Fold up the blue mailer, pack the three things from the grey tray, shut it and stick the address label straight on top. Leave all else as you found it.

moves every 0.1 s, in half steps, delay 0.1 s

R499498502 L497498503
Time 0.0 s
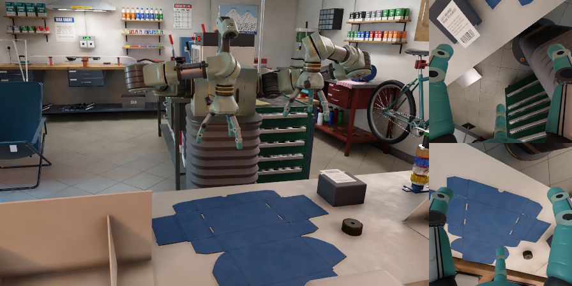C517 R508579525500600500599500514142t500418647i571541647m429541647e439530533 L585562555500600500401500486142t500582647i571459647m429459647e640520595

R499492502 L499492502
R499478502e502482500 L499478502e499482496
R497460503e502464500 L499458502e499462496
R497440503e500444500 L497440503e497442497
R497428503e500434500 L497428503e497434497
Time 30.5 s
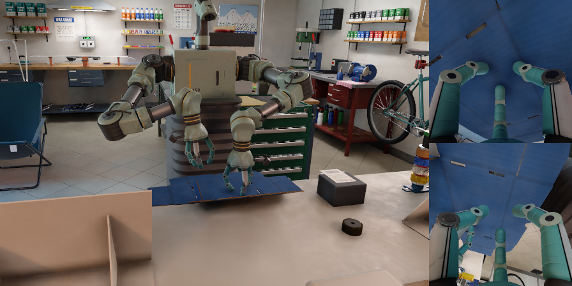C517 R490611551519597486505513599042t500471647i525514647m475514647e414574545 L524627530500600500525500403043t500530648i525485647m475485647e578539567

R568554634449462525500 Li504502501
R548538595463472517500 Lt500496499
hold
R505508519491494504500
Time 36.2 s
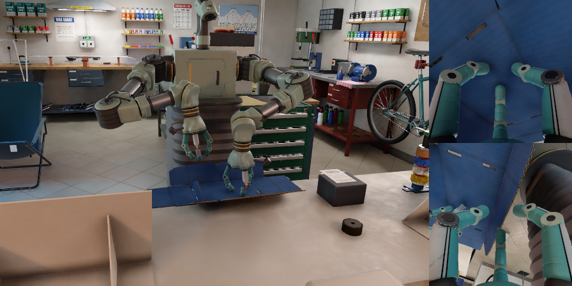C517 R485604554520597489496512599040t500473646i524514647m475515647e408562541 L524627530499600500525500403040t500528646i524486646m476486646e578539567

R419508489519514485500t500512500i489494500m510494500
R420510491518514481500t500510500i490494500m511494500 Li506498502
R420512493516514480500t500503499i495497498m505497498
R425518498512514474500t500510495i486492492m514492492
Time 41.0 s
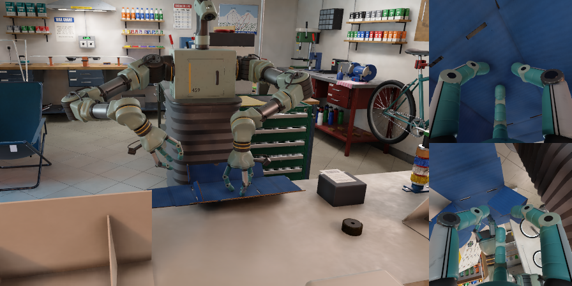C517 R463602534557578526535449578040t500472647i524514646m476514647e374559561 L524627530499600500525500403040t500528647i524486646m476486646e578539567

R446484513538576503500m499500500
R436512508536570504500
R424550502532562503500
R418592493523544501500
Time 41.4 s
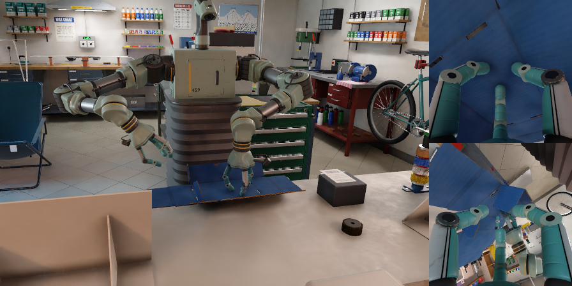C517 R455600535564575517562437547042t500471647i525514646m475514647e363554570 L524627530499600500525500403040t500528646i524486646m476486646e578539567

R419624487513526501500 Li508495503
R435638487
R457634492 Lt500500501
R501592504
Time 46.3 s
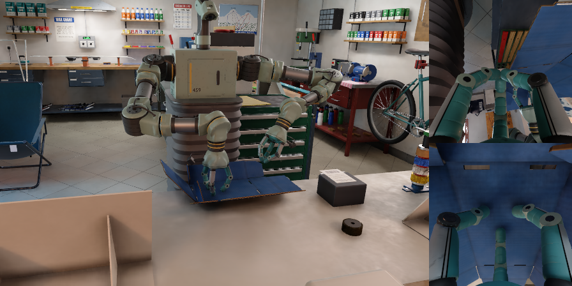C517 R502627529500600500524500597040t500473646i525515646m477514646e433567539 L551619581452581465570511430001t500509645i507496645m493496645e630544641

L475530481t500495498i493504496m507503496
Rt500499500i499499501m499500501 L516486449496500499500t500490495i487507492m512507492
L537460425504502499500t500493497i490505494m509505495
L534452413511508501500t500504502i503498502m496497503
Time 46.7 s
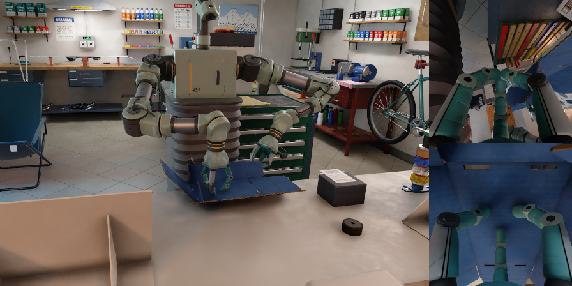C517 R502627529500600499524501597040t500473646i525515646m477514646e433568539 L545627581450576459570508429000t500508645i506497645m494497644e628553640

Rm498500501 L521458402520512505500t500503502m497498503
Rt500502500i497498500m502498500 L504466398526516506500e479426371
Rt500505498i493496498m506496498 L488474400532518504500m498499501e465438358
Rt500508498i490494497m510494497 L475478405536522504500e452460357
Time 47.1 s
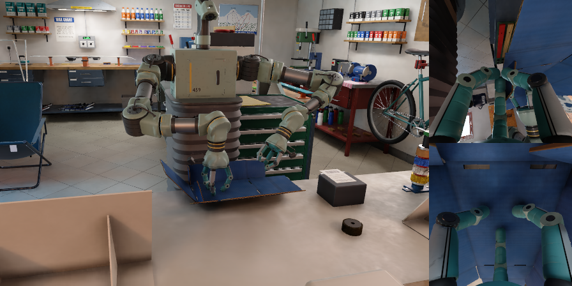C517 R502627529500600500524500597040t500472646i525514646m477514646e433568539 L550621568447578468566515426004t500510646i508495646m492495646e628543628

Rt500507498m509494497 L451480419539526501500e441486362
R495512503i495497499m505497499 L426480434543530500500m497501501
Rt500499501i500500501m498500501 L402482460543532500500
Rt500497502i503501502m495502502 L391490486543532498500
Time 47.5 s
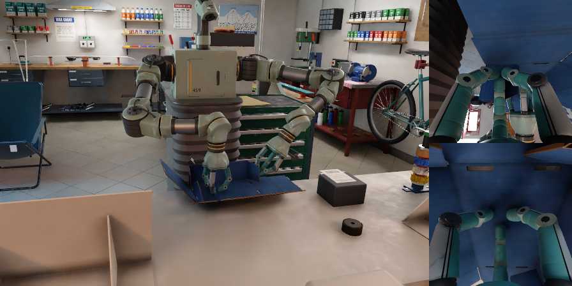C517 R502628528499600499524502597022t500479644i516509643m486509643e433568539 L545619555444582491556530423004t500511647i509495646m492494646e620539607

Rt500496502i504502502m494503502 L391502510542532496500
Rt500496502i505503502m494504502 L399514525540530496500
Rt500496502m494504502 L424516527530524497500
Rt500496502i506504502 L453512520
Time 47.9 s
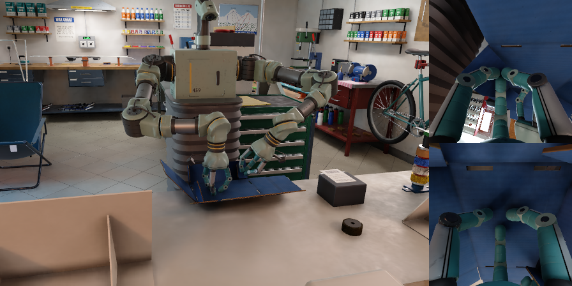C517 R502628528500600498524502597024t500478644i517509643m483509643e433568539 L529619555445582519544547423005t500511647i509495646m491495647e607540588

Ri506504503m495503503 L503492505498498500500m500499500
Rt500495503m495503503 L549472490480482501500m501500499e551476549
L587452487468472504500i501499500e583462587
Rt500495502 L605442493464472503500
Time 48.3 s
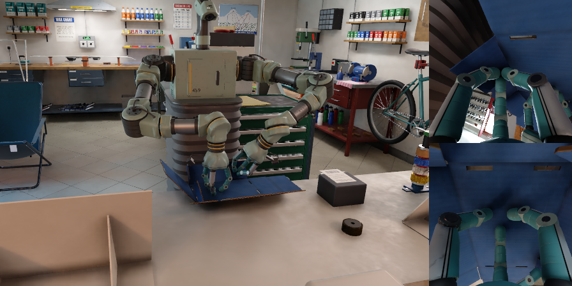C517 R502627528500600499524501597026t500478644i518510644m482510644e433568539 L526619556446581524541550424005t500511647i508495646m490495647e604541585

Rm495503502 L607430500470478503500
L598420505478484503500
Rm495504502 L571430505
hold
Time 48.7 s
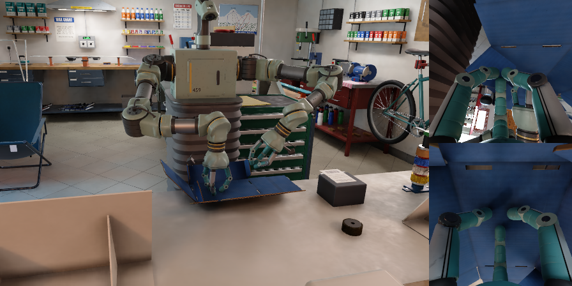C517 R502627529500600499524502597027t500477645i519510644m482510644e433568539 L542610555443582503551537422005t500511647i510495646m491495646e618534602

hold
hold
hold
hold
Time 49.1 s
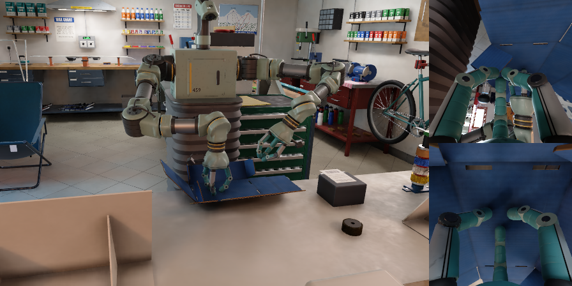C517 R502627529500600499524501597028t500477644i519510644m481510644e433568539 L547604555443582500552536422005t500511647i510495646m491495646e621532608

Ri505504502
hold
hold
L498498499
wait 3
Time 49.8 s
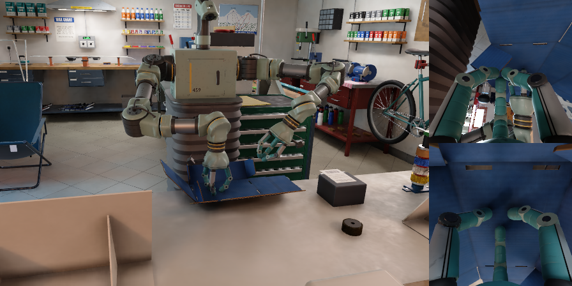C517 R502627529500600499524501597028t500477644i519510644m481510644e433568539 L547604555443582500552536423005t500511647i510495646m491495646e621532607

hold
L496498501e497512497
Le501530504
Le502546508
Le503558514
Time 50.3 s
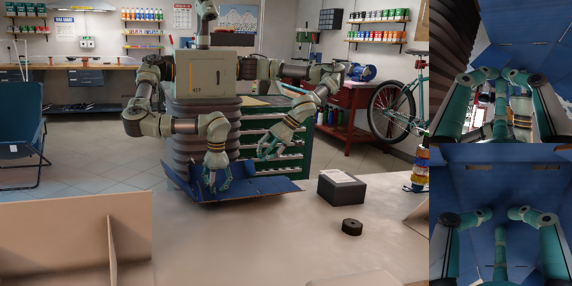C517 R502627529500600499524501597028t500477644i519510644m481510644e433568539 L547604555443582500552536423005t500511647i510495646m491495646e621533608

Le501558512
Le499562513
Le497562511
Le495564512
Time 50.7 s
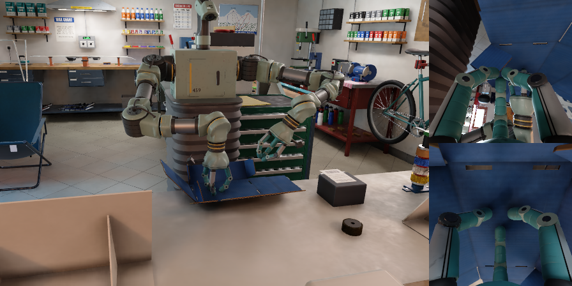C517 R502627529500600499524501597028t500477644i519510644m481510644e433568539 L547604555443582500552536422005t500511647i510495646m491495646e622541610

Le492562510
Le490562509
Lt500501500i501499500m499499500e487562507
L509494494499484496500t500510500i508495500m492495500e491554515
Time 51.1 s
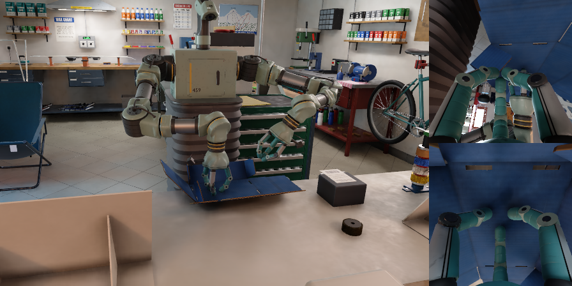C517 R502627529500600499524501597028t500477644i519510644m481510644e433568539 L547604555443582500552536423005t500511647i510495646m491495646e621550612

L528488481500462492500t500518500i515491500m485491500e502530524
L546482470499438486500m486492500
L555480464498426484500
L557486455499420488500
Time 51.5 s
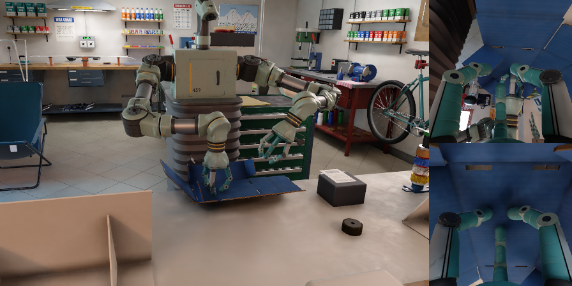C517 R502627529500600499524501597028t500477644i519510644m481510644e433568539 L551603552447584489567534434036t500527647i522487646m478487646e621556616

L558496444499420496500
L556522428499422513500
L551552413497428530500
L546582402496436544500
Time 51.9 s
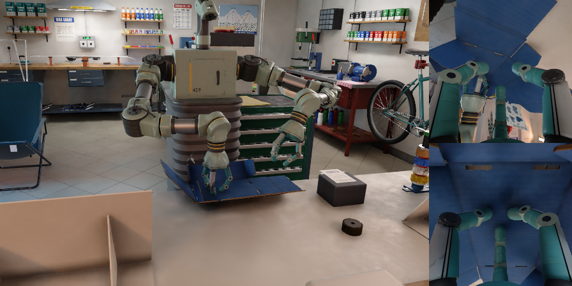C517 R502627529500600499524501597028t500477644i519510644m481510644e433568539 L561603542457585469588533467041t500529647i525486646m475486646e623554620

L538600394494442553500
L511600401495454545500
L473588414495468530500
L444552448486482510500
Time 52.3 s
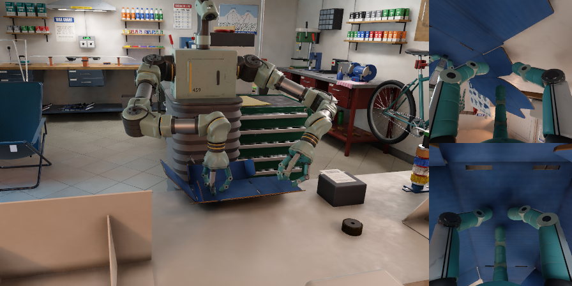C517 R502627529500600499524501597028t500477644i519510644m481510644e433568539 L566617526448572454583555492041t500529647i525486646m475486646e620565620

L433508488471490493500
L432468525466492480500
L431442548467488473500
L421434546479486472500
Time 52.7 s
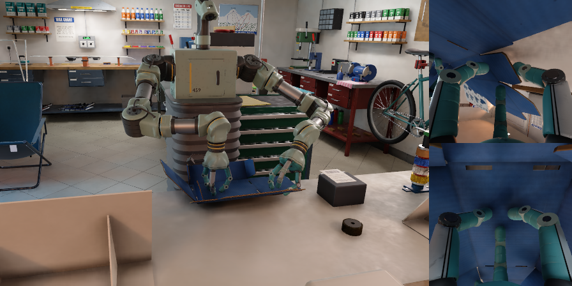C517 R502627529500600499524501597028t500477644i519511644m481510644e433568539 L557620523454568443585551491042t500529647i525486646m475486646e616573619

L412436534490484476500
L405446507504484483500
L399460482516486488500
L403482458523490492500
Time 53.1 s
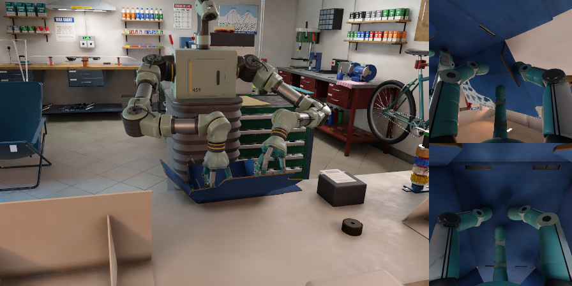C517 R502627529500600499524501597028t500477644i519510644m481510644e433568539 L544611528466570437591540495042t500530647i525486646m475486646e613576618

L409502442528492495500t500498499
L424524434530494497500
L438540433529494499500
L457542445525496500500
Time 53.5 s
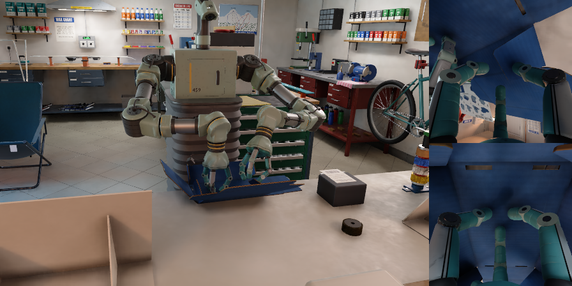C517 R502627529500600499524501597028t500477644i519511644m481510644e433568539 L531612520471579446592538505041t500529646i525486646m475486646e602576600

L474532463516498500500t500499500
L505498497509500502500
L540454536499502506500
L569416563496504507500
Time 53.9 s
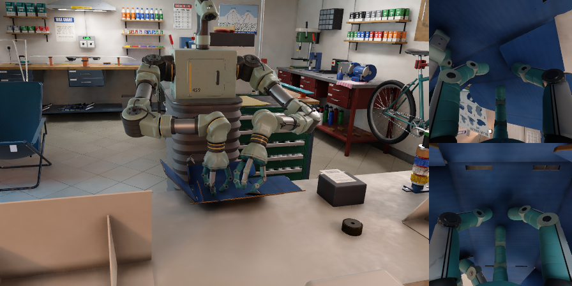C517 R502627529500600499524501597028t500477644i519511644m481511644e433568539 L528616515471583453592538510040t500528646i525486646m475486646e594576591

L584392580496506507500
L575402570504520499500t500501500
L557428548511538487500
L536458520519556477500
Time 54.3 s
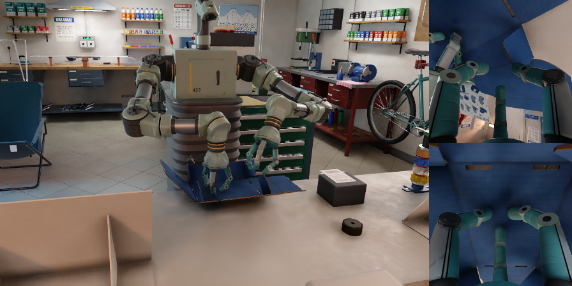C517 R502627529500600499524501597028t500477644i519511644m481510644e433568539 L540602525467582453592540505041t500528646i525486646m475486646e608568600

L523482502522568472500e489448453
L517492492523572470500
L512498491523574468500
L512500489523574468500
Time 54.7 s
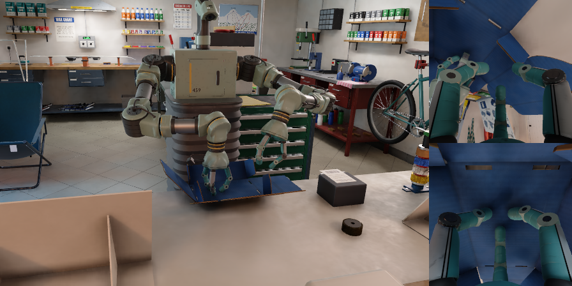C517 R502627529500600499524501597028t500477644i519511644m481511644e433568539 L544599527467591474593528477041t500529646i525486646m475486646e609558596

L510500489523574468500
L510502489523572468500
L510502489523572468500
L508500492518558473500
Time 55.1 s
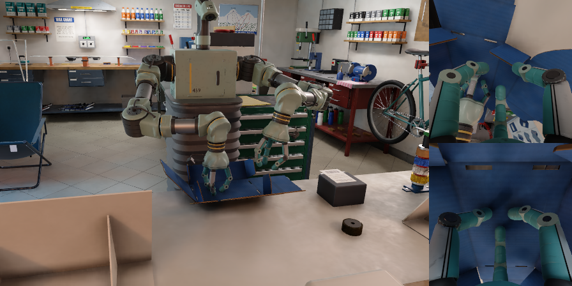C517 R502627529500600499524501597028t500477644i519511644m481511644e433568539 L546600526477597496582517445041t500529646i525486646m475486646e602552586

L505498495512538483500
hold
hold
L500498502500502498500
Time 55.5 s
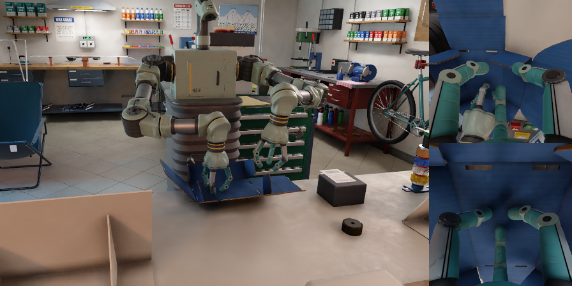C517 R502627529500600499524501597028t500477644i519511644m481511644e433568539 L547600525487599507570514430041t500529646i525486646m475486646e596548579

hold
hold
L500518500i499501500m501500500
L501550498500502500500t500493498i491505497m509505497
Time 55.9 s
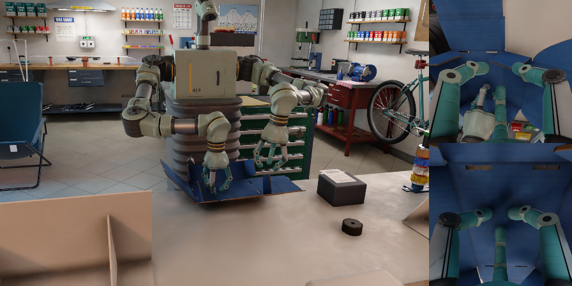C517 R502627529500600499524501597028t500477644i519511644m481511644e433568539 L548600525487599507569514429041t500529646i525486646m475486646e595548579

L503572497t500497500i497502500m503501500
L501576498t500494499i493504498m507504498
L502560500t500487495i484509492m516509492
Lt500499500i497501500m502502500
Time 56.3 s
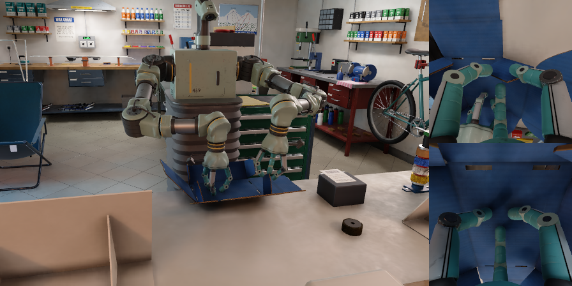C517 R502627529500600499524501597028t500477644i519511644m481511644e433568539 L548610525487599507569514429027t500523645i518490645m482489645e594553579

Lt500505502i507496503m494496503
Lt500508504m489494505
hold
hold
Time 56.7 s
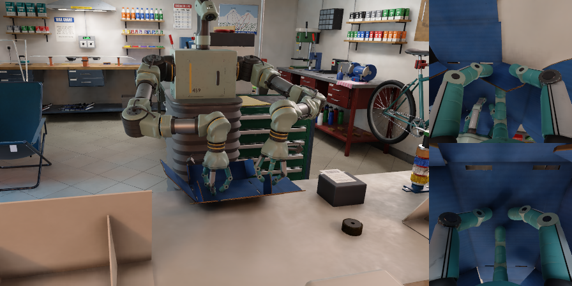C517 R502627529500600499524501597028t500477644i519511644m481511644e433568539 L548614525487599507569514429031t500524646i520488646m480488646e594557580

L496498501t500495500i497502501m503502501
hold
L494498499t500495500i496503500m504502500
L494498499t500495500i495503500m505503500
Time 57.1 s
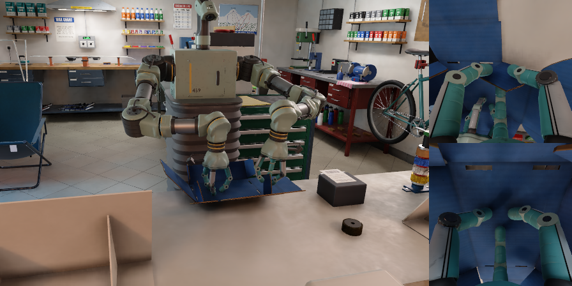C517 R502627529500600499524501597028t500477644i519511644m481511644e433568539 L548614525487599507569514429027t500520647i519489647m481489647e594557580

L494498499t500495500i495503500m505503500
L494496499t500495500i495503500m505503500
L494496499t500495500i495503500m505503500
L494496499t500495500i494503500m505503500
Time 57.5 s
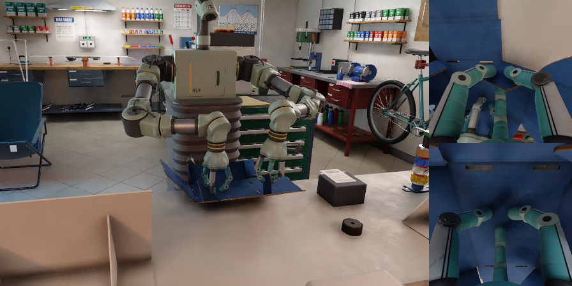C517 R502627529500600499524501597028t500477644i519511644m481511644e433568539 L547614524487599507569514429014t500515647i514492647m487492647e593557580

L494498501t500495500i494503500m505503500
L494498501t500495500i494503500m505503500
Lt500494499i494503499m501501499
Li497501498m503502498
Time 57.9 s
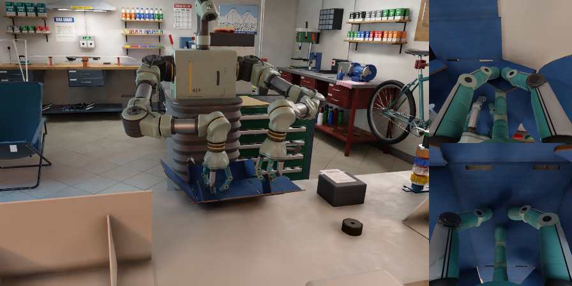C517 R502627529500600499524501597028t500477644i519511644m481511644e433568539 L547614524487599507569514429004t500510647i508495648m490494648e593557579

Lt500493496i490505494m511506494
Lt500488492i483510488m519511488
Lt500484490i478513484m524514483
Lt500484490i479512484
L497496503
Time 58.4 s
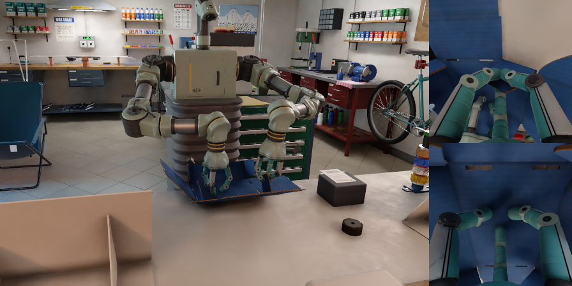C517 R502627529500600499524501597028t500477644i519511644m481511644e433568539 L546614524487599507569514429000t500507646i505497646m491495647e593557579

L490498519496496499500
L480502538491492498500
L472508552489482497500
L466516556486474495500
L465524550491466496500
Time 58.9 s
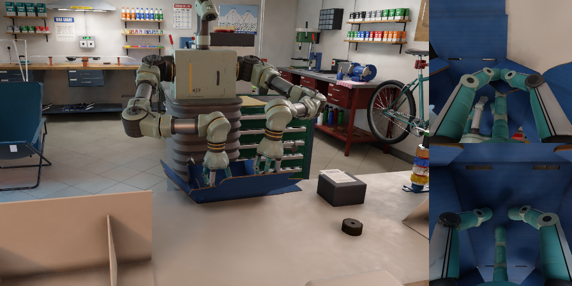C517 R502627529500600499524501597029t500477644i519511644m481511644e433568539 L545614528488599503571511431000t500507646i505498646m491495647e595557581

L464528540495460497500
L468528529502456500500
L472526519506456501500e487518497
L478522510509460502500e482520494
